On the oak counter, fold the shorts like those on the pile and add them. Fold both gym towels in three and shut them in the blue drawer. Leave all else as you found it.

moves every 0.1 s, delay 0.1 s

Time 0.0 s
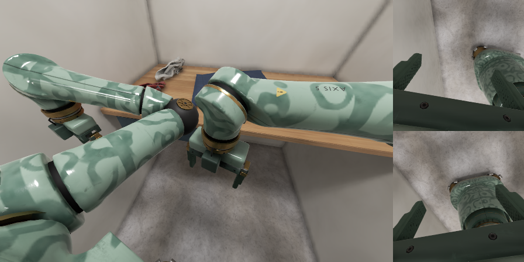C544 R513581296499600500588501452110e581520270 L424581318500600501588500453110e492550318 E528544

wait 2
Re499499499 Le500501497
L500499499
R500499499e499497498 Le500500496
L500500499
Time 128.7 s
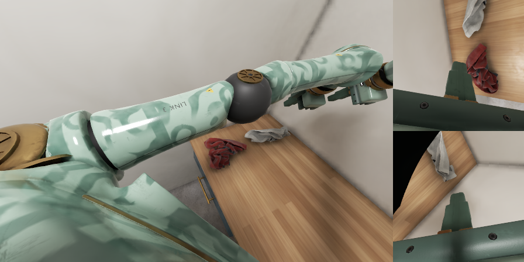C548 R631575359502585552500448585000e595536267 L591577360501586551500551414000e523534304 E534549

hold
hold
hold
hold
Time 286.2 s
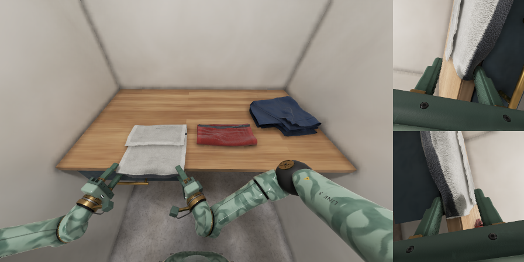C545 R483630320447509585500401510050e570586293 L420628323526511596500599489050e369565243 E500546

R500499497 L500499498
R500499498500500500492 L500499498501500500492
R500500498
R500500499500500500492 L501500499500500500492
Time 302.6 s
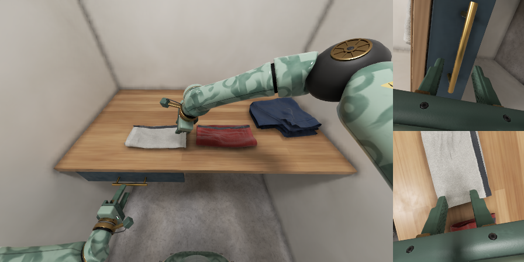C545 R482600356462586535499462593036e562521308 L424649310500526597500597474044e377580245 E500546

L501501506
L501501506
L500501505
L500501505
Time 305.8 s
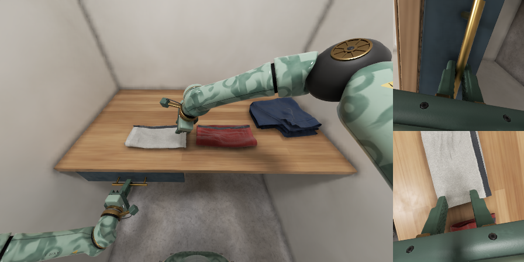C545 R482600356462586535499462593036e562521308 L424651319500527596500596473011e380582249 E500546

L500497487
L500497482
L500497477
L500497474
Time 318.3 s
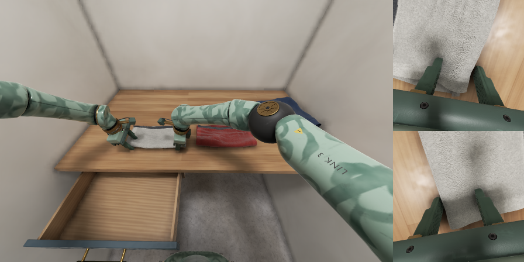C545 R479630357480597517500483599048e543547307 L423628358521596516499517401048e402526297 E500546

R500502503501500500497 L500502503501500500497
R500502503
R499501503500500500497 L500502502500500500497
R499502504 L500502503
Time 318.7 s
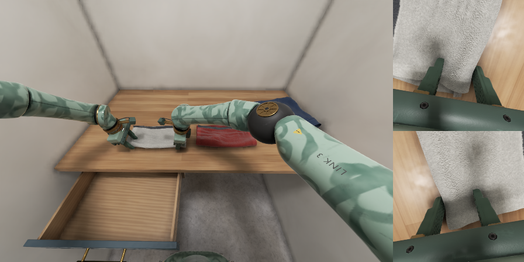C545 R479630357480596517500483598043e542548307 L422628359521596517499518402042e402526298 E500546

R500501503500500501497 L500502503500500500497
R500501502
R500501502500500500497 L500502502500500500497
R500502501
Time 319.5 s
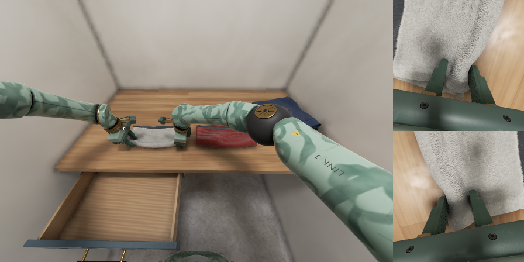C545 R479630359479596517500482598032e542549306 L423628360521596518500518402031e402527298 E500546

R500503499499500500497 L500502499499500500497
hold
R500503499499500500497 L500503499499500500497
hold
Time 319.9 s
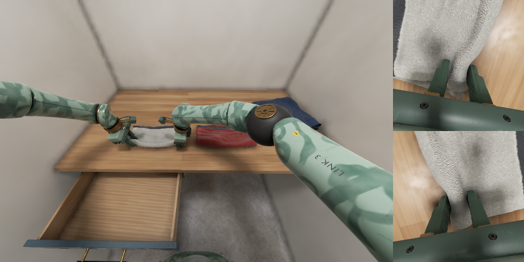C545 R479630359479596517500482598027e542549306 L423628360521596517500518402026e402527298 E500546

R499503498499500499497 L500503498499500500497
hold
R500503498499500500497 L500503498499500500497
hold
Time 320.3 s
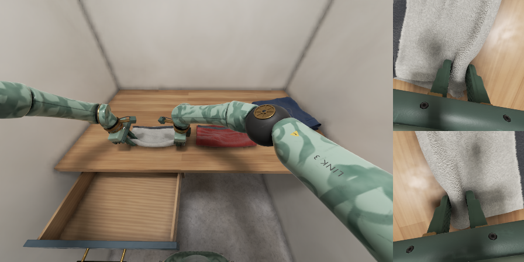C545 R479630359480596518500482598023e542549306 L423628360521596518500518402022e402527298 E500546

R500503498499500500497 L500503498499500500497
hold
hold
R500503498499500500495 L499503498499500500495
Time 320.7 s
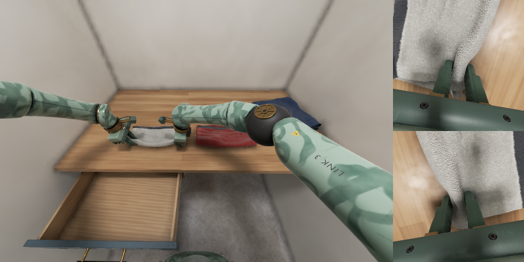C545 R479630359479596518500482598021e542549306 L423628360521596518500518402020e402527298 E500546

hold
R500504498499500500495 L500504498499500500495
hold
R500504497499500499495
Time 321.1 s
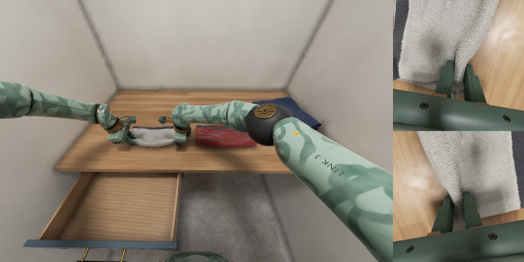C545 R479630359479596518501482598016e542549306 L423628360521596518500518402016e402527298 E500546

hold
L499504498499501500495
hold
R499504498499499500495 L500504498498500500504
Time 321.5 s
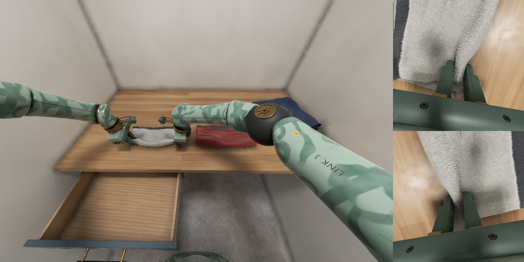C545 R479630359480596518501482598015e542549306 L423628360521596518499519402016e402527298 E500546

hold
R500504498499500500504
hold
hold
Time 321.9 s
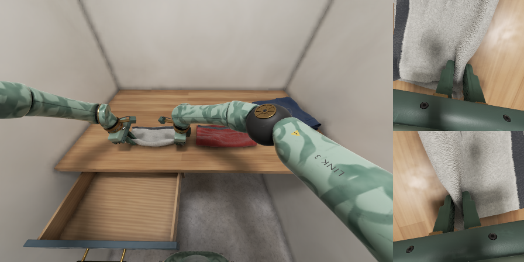C545 R479630359479596518500481598014e542548306 L423628360521596518499518402015e402527298 E500546

R499496497 L499496497500500500500
R499487497500500500500 L499487496501500500500e493488493
R499478497502500500504 L499478496502500501504e491484491
R500472498503500500500 L500472497503500501500e490481489
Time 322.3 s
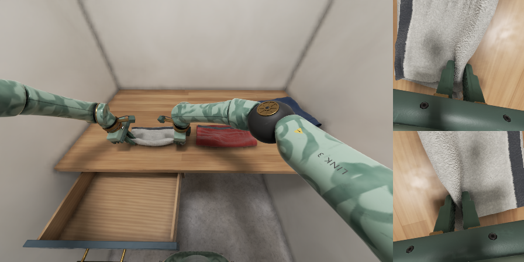C545 R479626358480596518500481598011e544544307 L422624359521596519500519402013e400522295 E500546

R500467498504500500504 L500466498504500500500
R500465498504500500500 L499465498505500500504e488479484
R499462499505500500500 L499462499505500500500e488478482
R499463496505500500500 L499464497505500500500e490478482
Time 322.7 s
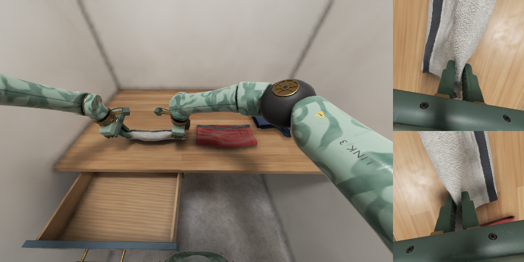C545 R479612358479595524501475597011e548531307 L422610358520595525500526403012e395513288 E500546

R498468494505500500500 L498467496505501500500e491481483
R496472493504500500500 L496472493504500500500e489484481
R495477492503500500500 L495477492503500500500e487490481
R495481492503500500500 L495481492503500500500
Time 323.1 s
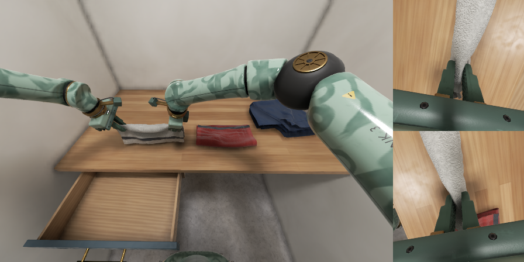C545 R478599356479593530501469595011e549521306 L421597356521593531500532405012e391506281 E500546

R497489494 L497489495
hold
L500500500
hold
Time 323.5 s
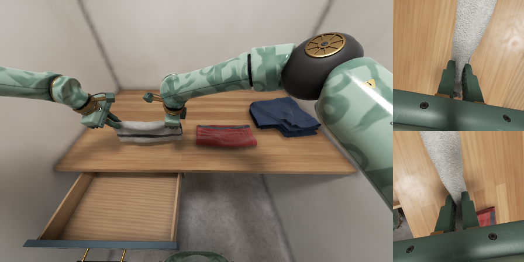C545 R477595354479593532501467595011e549519306 L420594354521592532500533406012e389505278 E500546

L500499499
hold
hold
hold
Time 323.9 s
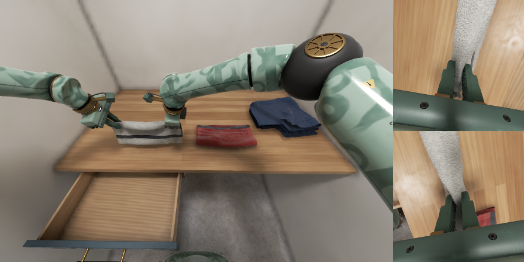C545 R477595354479593532501468595011e549519306 L420594354521592532500533406012e390505278 E500546

hold
hold
hold
hold
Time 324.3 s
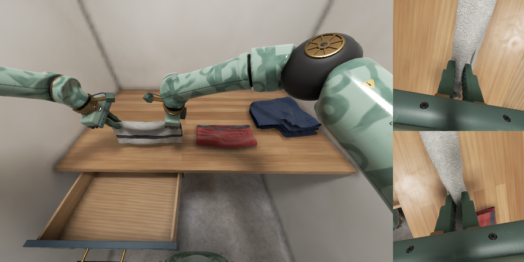C545 R477595354479593532501468595011e549519306 L420594354521592532500533406012e390505278 E500546

hold
hold
R500499500501500500500
hold
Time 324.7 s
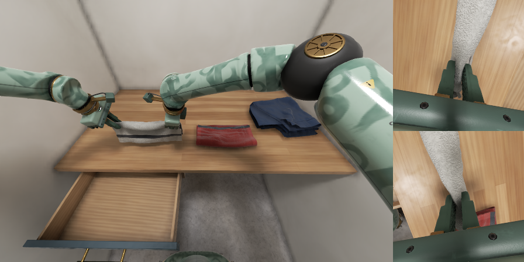C545 R477595354479593532501467595011e549519306 L420594354521592532500533406012e390505278 E500546

hold
hold
hold
hold
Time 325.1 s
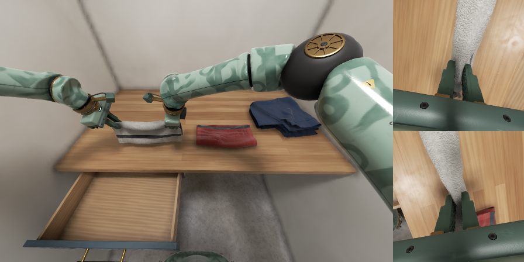C545 R477595354480592532501467594011e549519306 L420594354521592532500533406012e390505278 E500546

hold
hold
hold
hold
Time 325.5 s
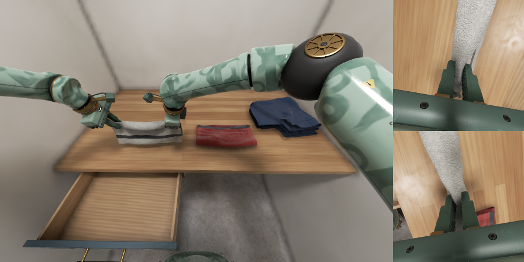C545 R476595354480592532501467594011e549519306 L420594354521592532500533406012e390505278 E500546

hold
hold
hold
hold
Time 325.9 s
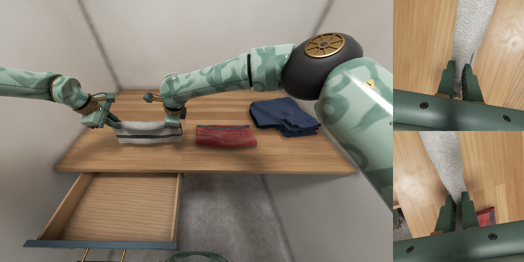C545 R476595354480592532501467594011e549519306 L420594354521592532500533406012e390505278 E500546

hold
hold
hold
hold
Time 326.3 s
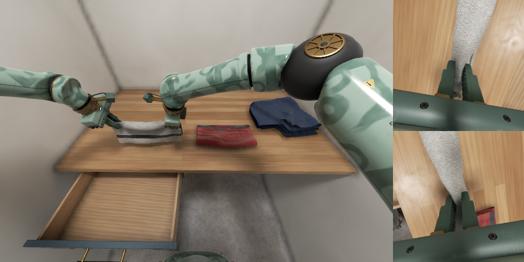C545 R477595354480592532501467594011e549519306 L420594354521592532500533406012e390505278 E500546

hold
hold
R497498491 L496497491
R493497483 L492496483
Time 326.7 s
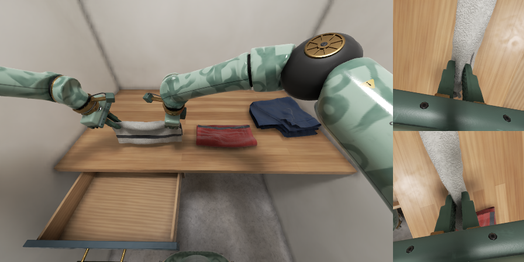C545 R476595354480592532501467594011e549518305 L420594354521592532500533406012e389505277 E500546

R490496477e493487495 L489495478
R490496477501499500500e491486494 L489495477e494497489
R491497476 L489496476501501500500e487497478
R491498475 L489497475e485499475
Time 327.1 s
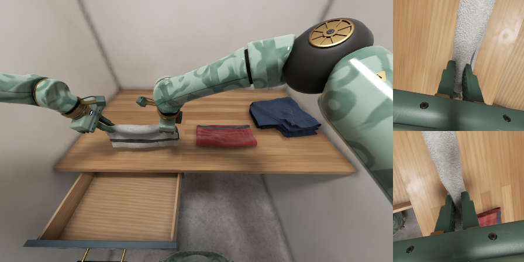C545 R473594347479592533500466594011e547514304 L416592347521592533500533406012e386502272 E500546

R490498472501500499500 L489498472e486498474
R489499469 L488498470e488497473
R489500465e491494495 L487499465e488497469
R489502462e492498497 L487501462e489497466
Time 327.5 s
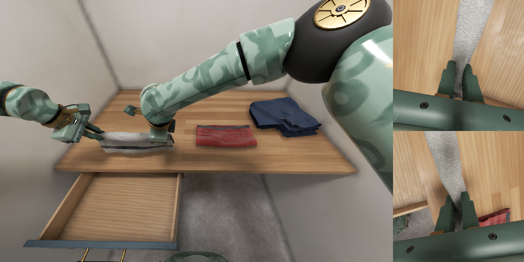C545 R468594333480592534500465594011e541509300 L411591334521592534499535406012e378501256 E500546

R488505459499500500500e490501497 L487504459499500501500e491497465
R488507459e488503497 L487506458e493497466
R490512464e488508499 L488511464e496497475
R493517473499500500500e490519504 L491517473498500500500
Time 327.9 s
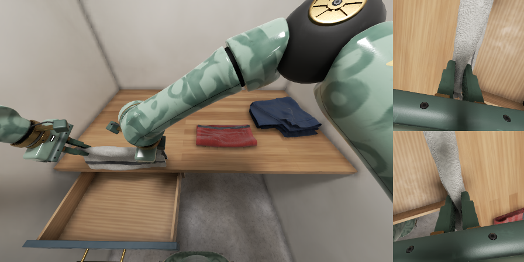C545 R463596317479592533500466594011e537510299 L406594317521592533499534406012e375500243 E500546

R496531481e496536510 L494531482
R497543489500500500500e498553514 L496543488
R499548495e502560513 L497547493501499501500
R500547498502500500500e503558508 L498545496502499501500
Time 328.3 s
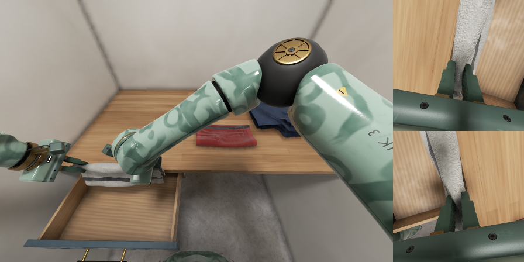C545 R460610309479592532500467594011e535529304 L404609310522592531499532405012e373506248 E500546

R501543498503500500500e503554503 L500541497503500500500
R501541495503500500500e503553499 L499539495503500500500
R501538491503500500500e504552496 L498537490503500500500
R501534487503500500500e504550492 L498533486503500501500
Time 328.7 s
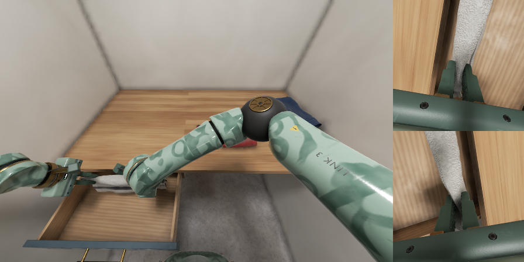C545 R460628307479591535500465594011e537551304 L404626308522591534499535406012e367523248 E500546

R502531483e502543490 L499529482
R502528481e501538488 L499526481
R502525480e501534487 L499523481
R502522481e500528488 L499520481
